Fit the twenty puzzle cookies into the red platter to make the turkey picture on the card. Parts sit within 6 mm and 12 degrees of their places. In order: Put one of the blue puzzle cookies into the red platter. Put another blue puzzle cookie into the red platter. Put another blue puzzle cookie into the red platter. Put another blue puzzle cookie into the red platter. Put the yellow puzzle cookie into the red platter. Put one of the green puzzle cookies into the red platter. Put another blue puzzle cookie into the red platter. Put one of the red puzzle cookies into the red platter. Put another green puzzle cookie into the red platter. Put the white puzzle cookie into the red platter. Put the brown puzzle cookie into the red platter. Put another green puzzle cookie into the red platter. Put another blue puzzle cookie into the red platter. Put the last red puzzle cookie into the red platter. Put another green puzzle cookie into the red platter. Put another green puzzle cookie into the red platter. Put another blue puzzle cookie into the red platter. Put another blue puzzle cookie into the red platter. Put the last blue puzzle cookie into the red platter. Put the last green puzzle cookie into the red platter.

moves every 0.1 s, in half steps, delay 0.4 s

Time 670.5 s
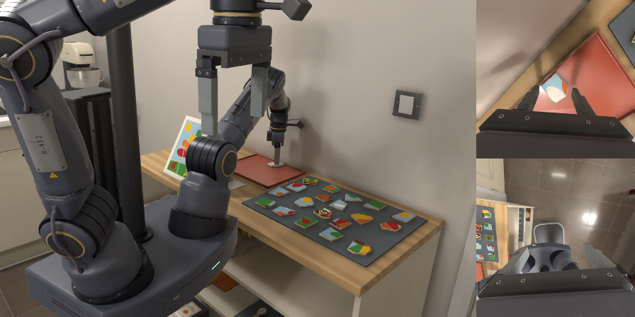C521 R500537380500600500445500416110e428511378 L542640619500600500488500401065e524549551

L560492404500516500500
L565496404500516500500
L571498410500516500500
L572498414500518500500
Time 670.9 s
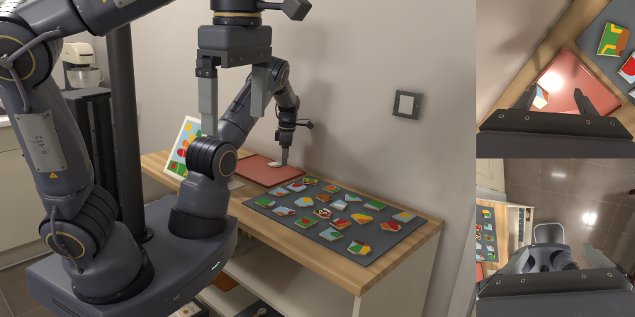C521 R500537380500600500445500416110e428511378 L550637605500600500480500402075e525540543

L575500414497518500500
L578498414499518499500
L581498414500516500500
L579498415500516500500
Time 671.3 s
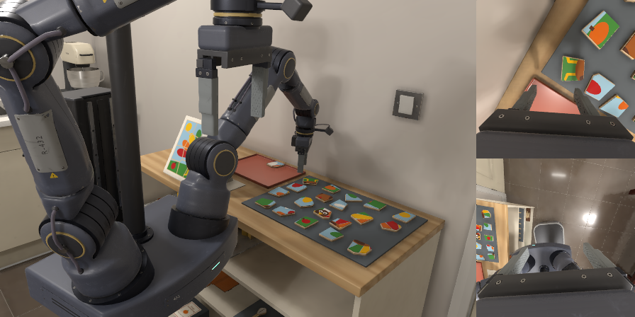C521 R500537380500600500445500416110e429511378 L565636586500600501468501405075e528533533

L578498414500518500500
L575498414500518500500
L574496413500516500500
L574498410499516499500
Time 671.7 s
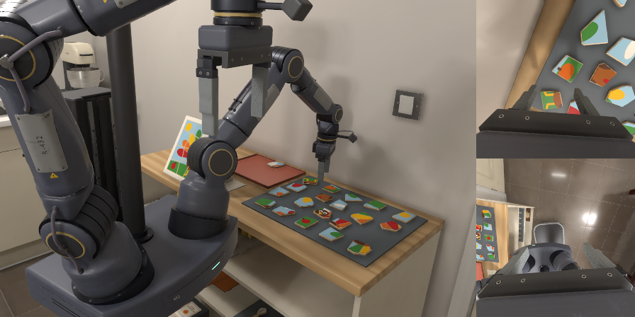C521 R500537380500600500445500416110e429511378 L581636568500600500457500410075e532532526

L570498411499518499500
L572498409499518499500
L571498413500516500500
L572498411500516500500
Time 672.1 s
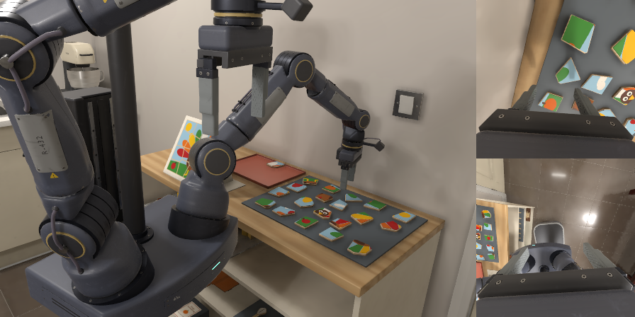C521 R500537380500600500445500416110e429511378 L598636550499600501446500416075e539535520

L574506413500518500500
L571512418501518499500
L561520428500514497500
L547520446499510499500
